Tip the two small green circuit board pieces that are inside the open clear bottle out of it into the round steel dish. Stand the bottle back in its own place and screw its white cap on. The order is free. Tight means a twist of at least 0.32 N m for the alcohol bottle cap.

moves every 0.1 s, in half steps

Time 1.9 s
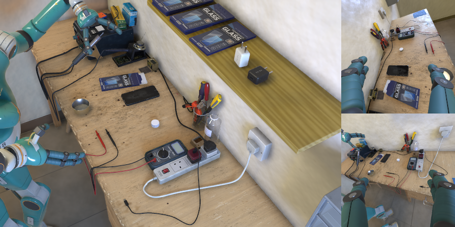C546 R433711415547552571576517437126t500425646i512574647m488574647e377741340 L440728566562557445422536450126t500575645i512426647m488426647e349741580

hold
R502508499 L500506500
R502522499501500502500e497508482 L502520499501500502500e496508500
R502538499501500504500e505518468 L502536499501500504500e496518500
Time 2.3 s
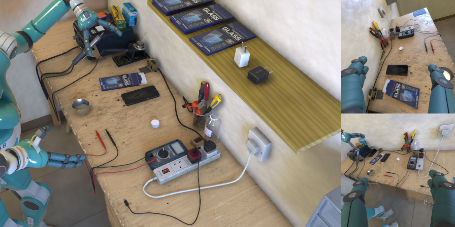C546 R433715415546552571576518437126t500425646i512574647m488574647e376742339 L441732566561558446421535450126t500575645i512426647m488426647e349741580

R502550499e511530466 L502546499e497532497
R502550499500500500500e507532469 L500550500e495540493
R498548501e504532473 L500550500e495542493
R498542501e508532477 L500542500e498540494
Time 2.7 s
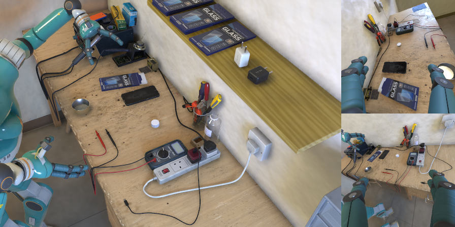C546 R433726415546553571575519437126t500425646i512574647m488574647e378749332 L441743566560558446421535450126t500575645i512426647m488426647e347750579

R500536500e512530480 L500536500e501538497
R500534500e511528483 L500536500e501538497
R498534501e507526484 L499536498e501538497
R498534501499500498500e504526483 L498536501e500538496
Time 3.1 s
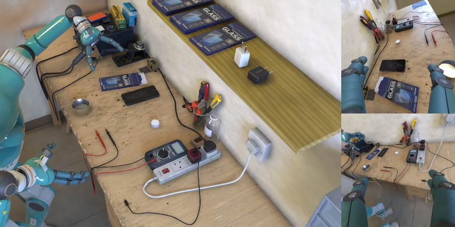C546 R433734415546553571576519437126t500425646i512574647m488574647e380755328 L441751566561558446421535450126t500575645i512426647m488426647e347758578

R500534500e505524485 L498536501e499538498
R500536500e502526484 L500536500499500498500e499540498
R498538501e500524483 L500538500e500542496
R498534501501500497500e497518482 L500536500499500498500e501540497
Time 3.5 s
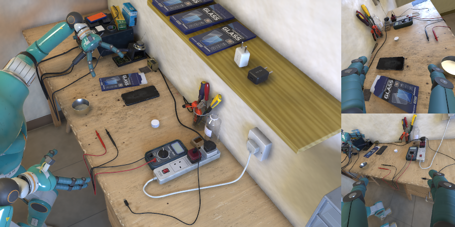C546 R433742415547552571576518437126t500425646i512574647m488574647e380761325 L440759566561558446421536450126t500575645i512426647m488426647e347767577

R500526500e501512480 L500528500e503536501
R500514500e500500483 L500516500e504524500
Re496490489
hold
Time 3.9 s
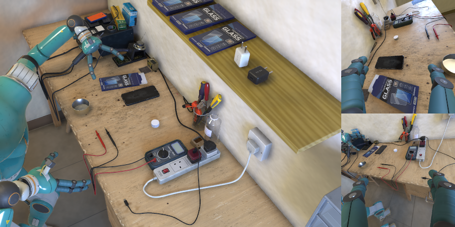C546 R433744415547552571576518437126t500425646i512574647m488574647e380761321 L440762566561557446422536449126t500575645i512426647m488426647e348772577

hold
hold
hold
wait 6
L505502496t500492500i500508500m500508500
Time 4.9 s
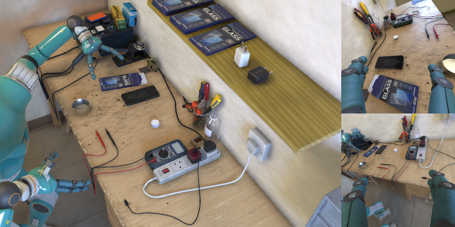C546 R433745415547552571576518437126t500425646i512574647m488574647e380761321 L440762566561557446422536449126t500575645i512426647m488426647e348772577

L511502489501498502500t500488500i500512500m500512500
L521504477502494506500t500489500i500512500m500512500
L530508467502492510500t500491500i500511500m500511500
L541510456502490512500t500493500i500511500m500511500
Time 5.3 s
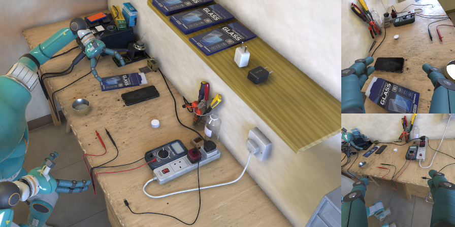C546 R433745415547552571576518437126t500425646i512574647m488574647e380761321 L446763561561561449422533446103t500561646i512441647m488441647e350771579

L548510452503488514500t500494500i500511500m500511500
L551512448503486514500t500494500i500511500m500511500
L550512446502486512500t500494500i500511500m500511500
L549510445500486511500t500493500i500511500m500511500
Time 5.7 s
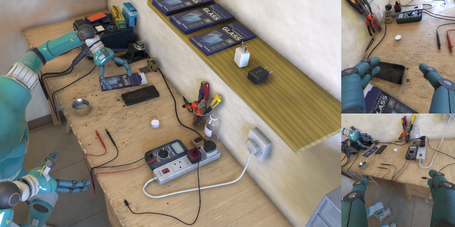C546 R433745415547552571576518437126t500425646i512574647m488574647e380761321 L457766549559568456425526439083t500554646i512454647m488454647e358765583

L550508446500484511500t500492500i500511500m500511500
L550508446499482509500t500491500i500505500m500505500
L549508445499482509500t500491500i500505500m500505500
L549508445498482507500t500491500i500504500m500504500
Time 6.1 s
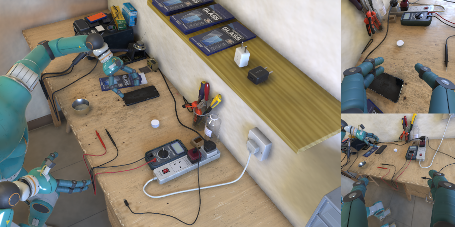C546 R433745415547552571576518437126t500425646i512574647m488574647e380761321 L466767539559572463431521431067t500545646i512461647m488461647e370758587

L550508446498482505500t500491500
L550506446496480506500t500498499i500505499m500505499
L548508447495480504500t500486497i500513497m500513497
L548512447494480502500t500495499i500503499m500503499
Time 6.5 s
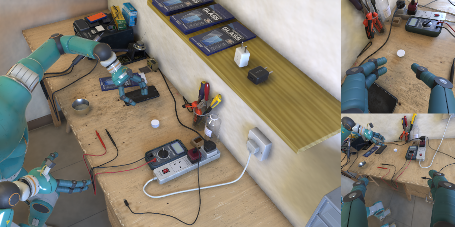C546 R433745415547552571576518437126t500425646i512574647m488574647e380761321 L479769526561573471442517420046t500534645i512471645m488471645e385749587

L546516448494480502500t500499501i500497501m500497501
L544530459496484501500t500504501
L539546472498490501500
L530550482i500498500m500498500
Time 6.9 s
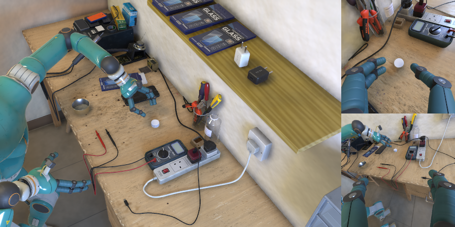C546 R433745415547552571576518437126t500425646i512574647m488574647e380761321 L488777518563574476450515415053t500536645i512466647m488466647e398739585

L522544490
L513532495
L508518499
L504508499
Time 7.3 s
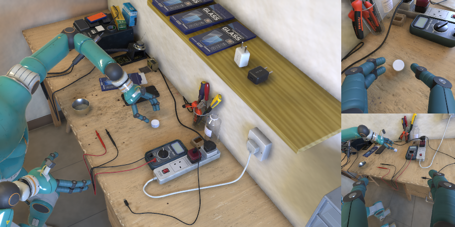C546 R433745415547552571576518437126t500425646i512574647m488574647e380761321 L491783517563573475450514415054t500536645i512465647m488465647e401738584

hold
hold
hold
L506514498t500497500i500502500m500502500
L514526497t500489498i500509499m500509499
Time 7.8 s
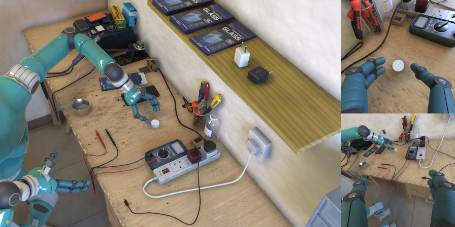C546 R433745415547552571576518437126t500425646i512574647m488574647e379761321 L491784516563574475450514415053t500536645i512465647m488465647e402738584

L519538495t500495499i500504499m500504499
L519544493t500487497i500511498m500511498
L513540495t500505501i500497500m500497500
L508530499i500496501m500496501
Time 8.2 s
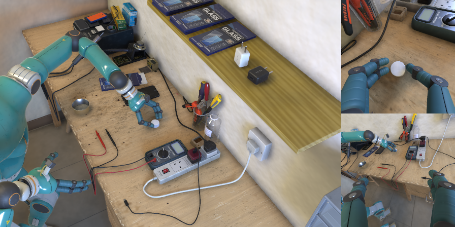C546 R433745415547552571576518437126t500425646i512574647m488574647e380761321 L495793515563574475450514415035t500525644i512473645m488473645e405740582

L504516500
L500506500500498500500
Lt500504501
Lt500505501
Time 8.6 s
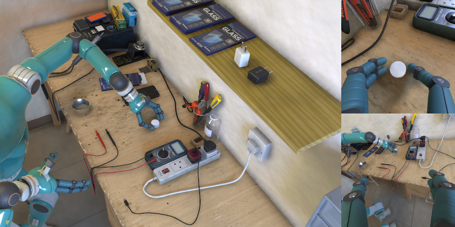C546 R433745415547552571576518437126t500425646i512574647m488574647e379761321 L495794515564573475450514414045t500530644i512468647m488468647e406742582

R500500500 Lt500499501i500504500m500504500
Lt500490501i500512500m500512500
L500504500i500512500m500512500
L501504502t500499500i500501500m500501500
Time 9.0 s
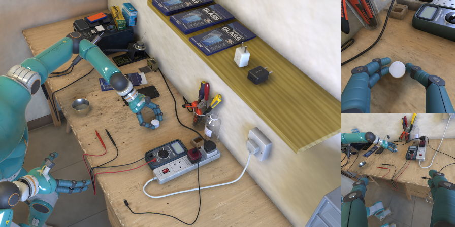C546 R433745415547552571576518437126t500425646i512574647m488574647e379761321 L495794515564573475450514414029t500523646i512477647m488475647e406742582

Lt500496499i500504499m500505499
Lt500492497i500505498m500508498
Lt500488497i500509498m500510498
Lt500491497
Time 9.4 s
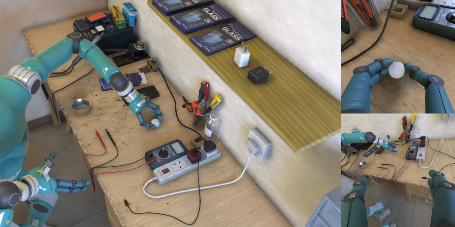C546 R433745415547552571576518437126t500425646i512574647m488574647e379761321 L495794515564573476450515414024t500520644i512482645m488475646e406742582

L498502501i500505499m500511497
L498490501t500493498m500513497
L497472499
L497446486500502500500t500495499i500500501m500512497
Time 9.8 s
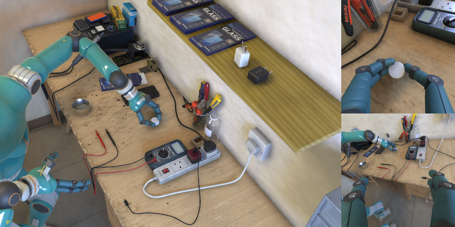C546 R433745415547552571576518437126t500425646i512574647m488574647e379761321 L495791515563573476451514414022t500520644i512485644m488475647e406740582

L491430471500504500500t500497499i500497501m500508498
L483440444500508500500t500498500i500496501
L476464421500512500500m500507499
L473484408498512501500e548528475
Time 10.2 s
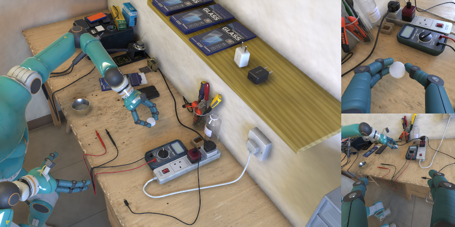C546 R433745415547552571576518437126t500425646i512574647m488574647e379761321 L491779501562573472445515418026t500522645i512482646m488476647e411733580

L472496404498512501500t500496499m500506499
L473502401500514500500
L472502399500514500500
L470500400500514500500
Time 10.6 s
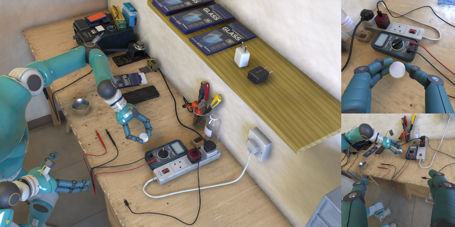C546 R433745415547552571576518437126t500425646i512574647m488574647e379761321 L484779479558573465437514424026t500522645i512482646m488476647e424747571

L471500402500514500500
L473500401498514501500
L473500401498514501500
L471502402500514500500
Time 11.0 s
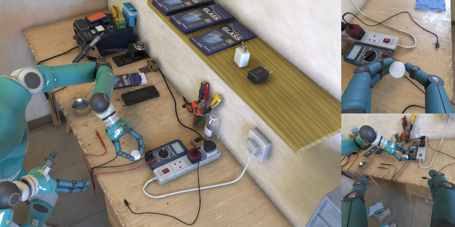C546 R433745415547552571576518437126t500425646i512574647m488574647e379761321 L478779457555573459429514431026t500522645i512481646m488476647e437758555

L471504402500514500500
L474516409500512500500
L478534421500510500500
L486556452
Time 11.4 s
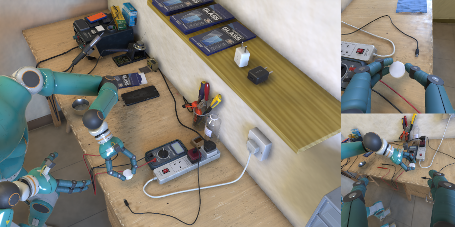C546 R433745415547552571576518437126t500425646i512574647m488574647e379761321 L472784439551573455424515437026t500522645i512481646m488476647e445765537

L494568483
L500556500
L501534502
L500516500
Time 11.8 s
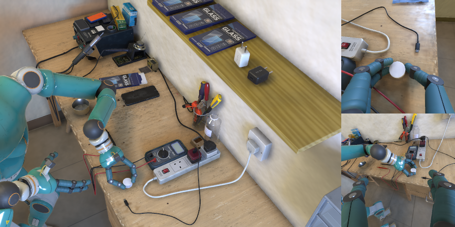C546 R432745415547552571576518437126t500425646i512574647m488574647e379761321 L472793438552573455424515437026t500522645i512481646m488476647e442771537

Li500501500
Lt500494498m500507498
Lt500493497i500502499m500508498
Lt500495499m500506499
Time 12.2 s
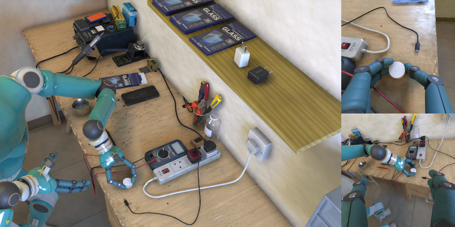C546 R433745415547552571576518437126t500425646i512574647m488574647e379761321 L472793438552572455424515437025t500521645i512482645m488476646e442771537

L498506501t500499500i500501500m500502500
L499502503t500502501i500498501m500500501
L501500502t500503500i500496501m500498500
L501498502t500504500i500495500m500497500
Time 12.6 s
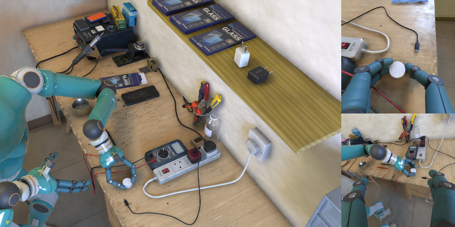C546 R433745415547552572576518437126t500425646i512574647m488574647e379761321 L472793438551573455424515437028t500523646i512481646m488475647e442771537

L501486502t500505500i500494500m500495500
R502500499t500504500i500496500m500496500 L501466502t500513500i500486501m500488500
R507500497496498500500t500512500i500488500m500488500 L504436505499494498500t500519500i500480501m500483500
R519500495494496500500 L511418511499486496500t500516500i500482501m500487500
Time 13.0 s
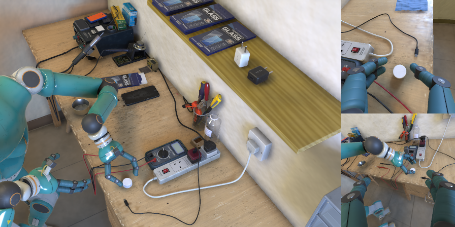C546 R433745415547552571576517437122t500430646i512569647m488569647e380760321 L472786438552573456425515435050t500534646i512469647m488465647e444767536

R539500491490492502500t500510499i500489499m500489499 L517432521498476494500
R557502487485488501500t500507499i500490499m500490499 L523460532499468492500
R570502482482486503500t500506500i500489500m500489500 L526476535498462490500t500501500
R578502479480486503500t500506500i500488500m500488500 L527484532496462491500e509488490
